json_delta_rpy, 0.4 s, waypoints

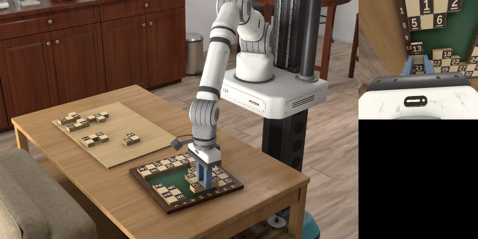R 600 339 48, 0 0 -100, -15 -99 0, 26. Base. Camera 1389 1277 835, -54 -72 -43, -80 60 -2

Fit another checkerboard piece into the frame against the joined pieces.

{"arm": {"position": {"x": -0.6, "y": -0.2, "z": -5.1}, "grip": 0.16}, "base": {"forward": 0.3, "left": 0.0, "turn_left": 0.0}}
